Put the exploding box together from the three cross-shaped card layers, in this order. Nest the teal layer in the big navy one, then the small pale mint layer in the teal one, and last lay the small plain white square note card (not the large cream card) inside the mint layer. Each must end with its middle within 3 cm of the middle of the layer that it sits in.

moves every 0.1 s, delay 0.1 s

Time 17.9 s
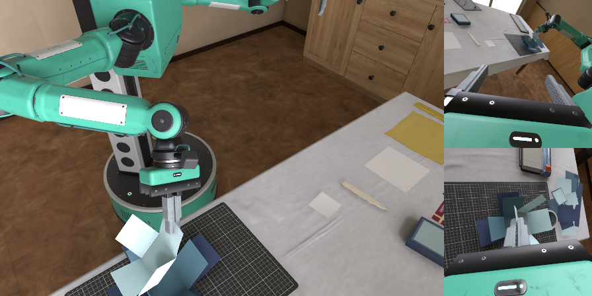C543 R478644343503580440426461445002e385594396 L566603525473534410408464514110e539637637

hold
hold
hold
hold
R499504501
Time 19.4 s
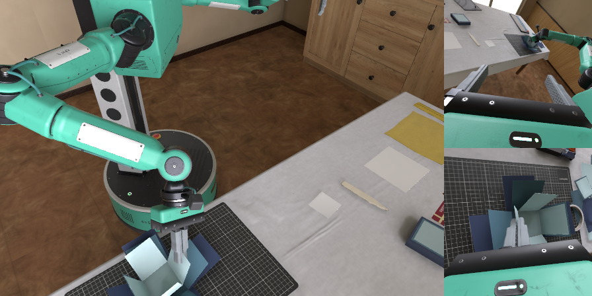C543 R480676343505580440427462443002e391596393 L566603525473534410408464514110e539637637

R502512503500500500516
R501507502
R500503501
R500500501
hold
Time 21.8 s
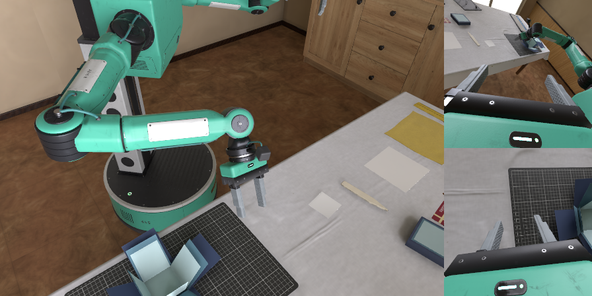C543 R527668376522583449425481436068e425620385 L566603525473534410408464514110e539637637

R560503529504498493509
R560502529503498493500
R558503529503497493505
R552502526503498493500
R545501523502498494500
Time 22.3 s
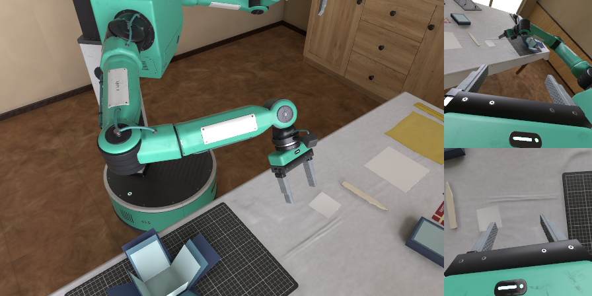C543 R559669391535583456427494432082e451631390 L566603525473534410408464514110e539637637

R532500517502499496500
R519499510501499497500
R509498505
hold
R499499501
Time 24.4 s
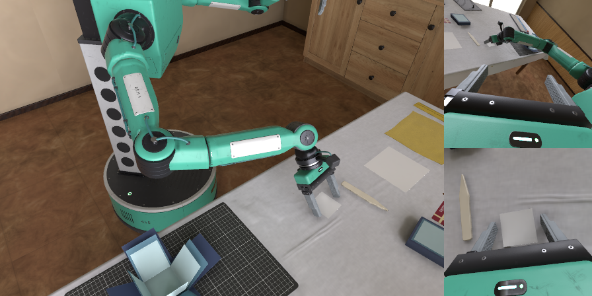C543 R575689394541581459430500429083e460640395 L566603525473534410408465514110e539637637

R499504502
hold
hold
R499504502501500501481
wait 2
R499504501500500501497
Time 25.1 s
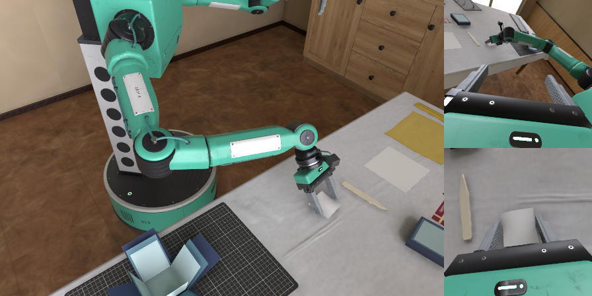C543 R575689394541582459430500429065e460640395 L566603525473534410408464514110e539637637

hold
hold
R499501500
R499496500
R499495501
R499495501500500500500
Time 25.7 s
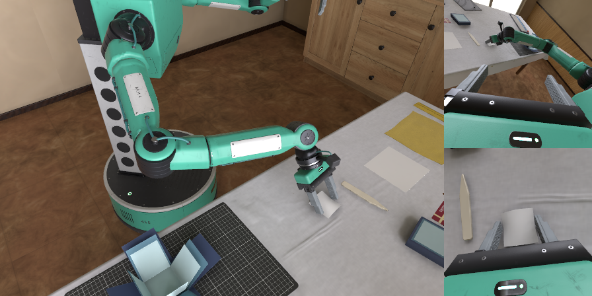C543 R575688394541582460430500429063e460640395 L566603525473534410408464514110e539637637

hold
hold
hold
R499495501
R498491500
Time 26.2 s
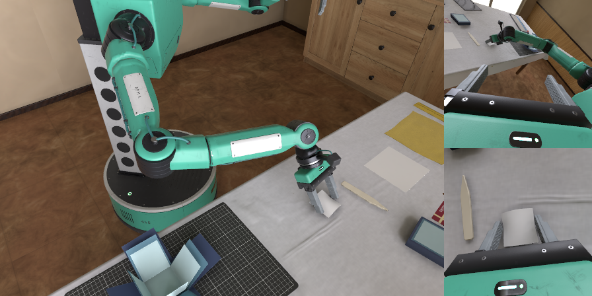C543 R575687394541582460430500429063e460639395 L566603525473534410408464514110e539637637

R492485497
R485480493500501500500
R475475487
R466472482500502500500
R457470476
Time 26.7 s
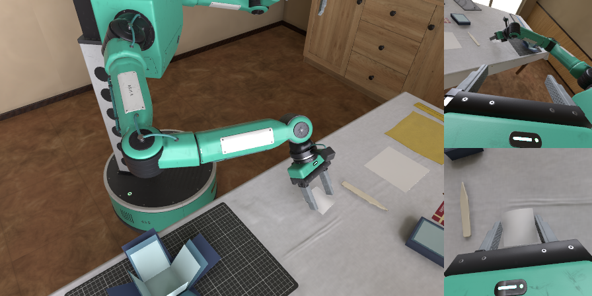C543 R565677389540582459428500430063e451634390 L566603525473534410408464514110e539637637

R452471474500502500500
R451473473500502500500
R450475473500503500500 L499499501
R448479472500503500500
R447484471500502500500
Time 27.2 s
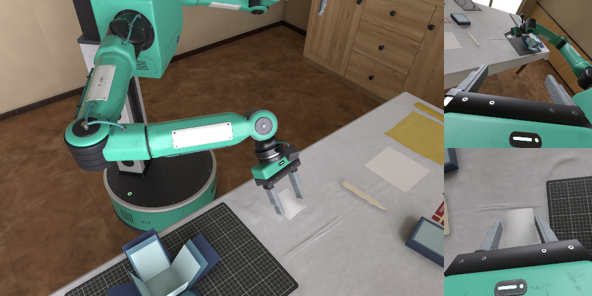C543 R541665375539582457426500433063e429623385 L566603525473534410408464514110e539637637

R445490470500502500500
R444494470500503500500
R444497470500503500500
R444497468499503500500e454471514
R443497468499503501500e458474516
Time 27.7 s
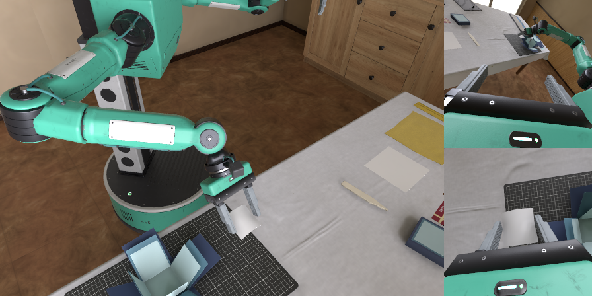C543 R509662357536582455422500437063e396601390 L566603525473534410408464514110e539637637

R444497469500503500500e461475518
R443498469e465477519
R444498470500502500500
R449498473500503501500
R456498477
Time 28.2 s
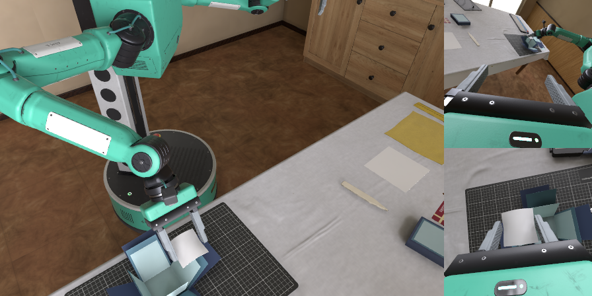C543 R480662341534582454419500441063e378589401 L566603525473534410408464514110e539637637

R469498484500501500500
R479498489499501500500
R490498496
hold
R500499501
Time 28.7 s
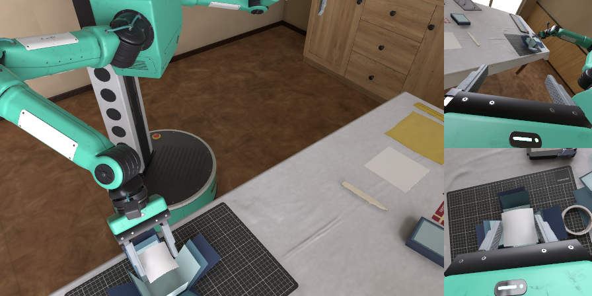C543 R470662335533582453419500442063e374587404 L566603525473534410408464514110e539637637

hold
R499499501
R499503501
R499509502
R500518502
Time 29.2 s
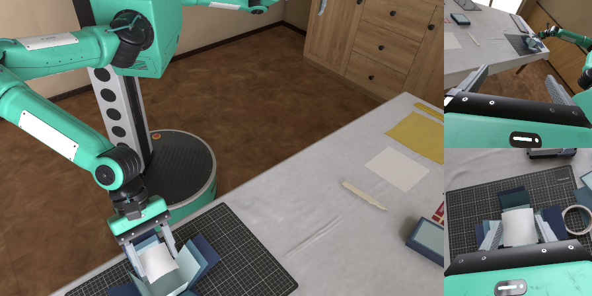C543 R470664336533582453419500442063e374587404 L566603525473534410408464514110e539637637

R500525502501499500500
R500532502
R500533502500499500500
R500531503
R499526502500499500500
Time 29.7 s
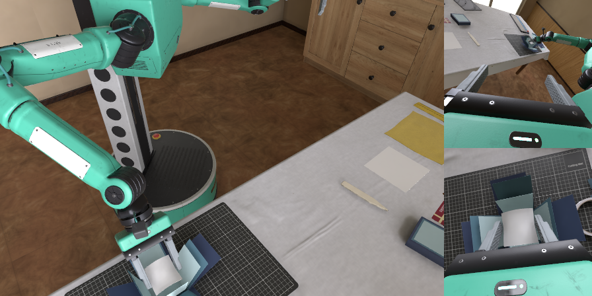C543 R471681336534582454420500441063e378590400 L566603524473534410408464514110e539637637

R499519502
R499513501500500500506
R499507501
R500502501
R500500501
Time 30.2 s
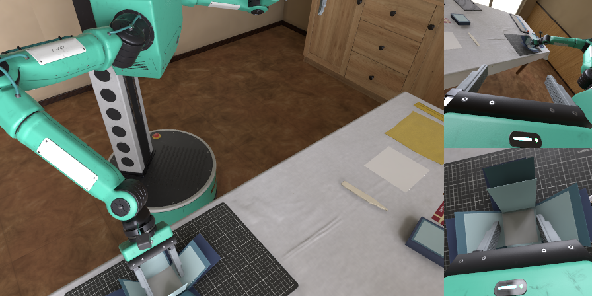C543 R471687337534582455420500440069e381592398 L566603525473534410408464514110e539637637

hold
hold
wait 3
R499495501e497503501
R499490501
R499482501
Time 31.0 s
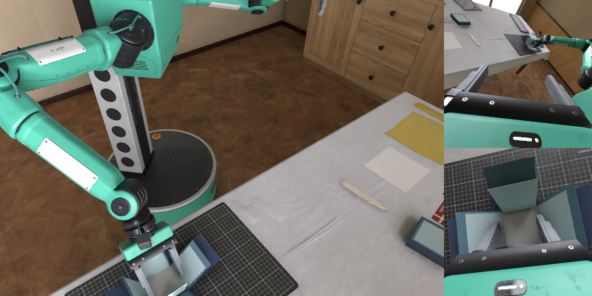C543 R471686337534582455420500440069e380593399 L566603524473534410408464514110e539638637

R498474503
R496464505
R495457508500499500527
R492451511
R491449513500500500540
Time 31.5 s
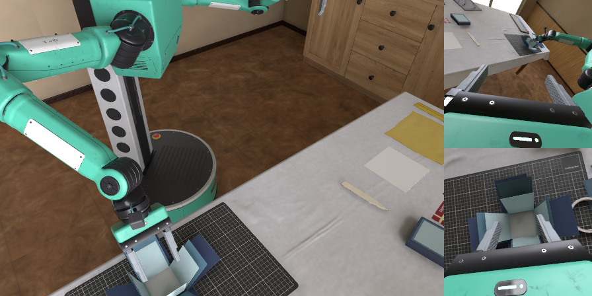C543 R469667339534582455420500440090e373586405 L566603525473534410408464514110e539637637

R490452514501500500520e483489516
R491459513e485492514
R493471510501500501500e491494509
R495482506501500501500
R498491503
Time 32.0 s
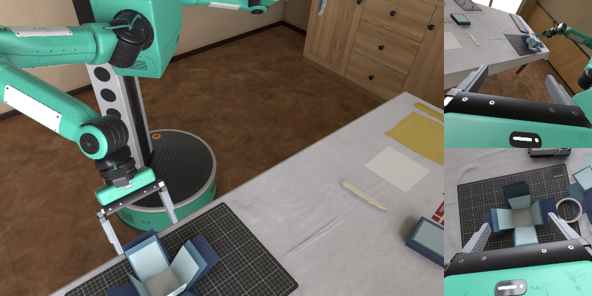C543 R465649344533583456420500440110e366581412 L566603525473534410408464514110e539637637

R499496502
hold
hold
hold
hold
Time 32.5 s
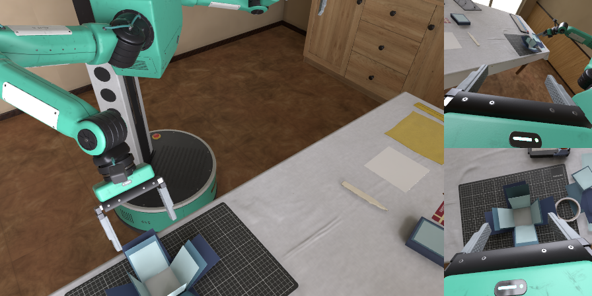C543 R465648345533584456420500440110e366581412 L566603524473534410408464514110e539637637

hold
hold
hold
hold
hold
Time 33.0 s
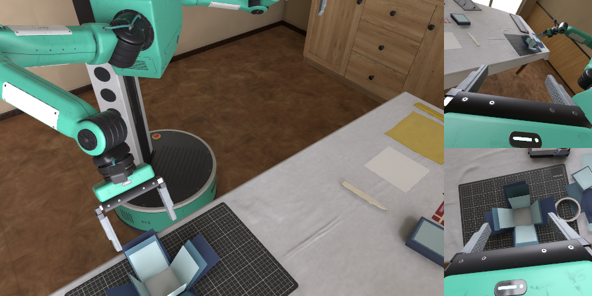C543 R465648345533584456420500440110e366581412 L566603525473534410408464514110e539637637

done
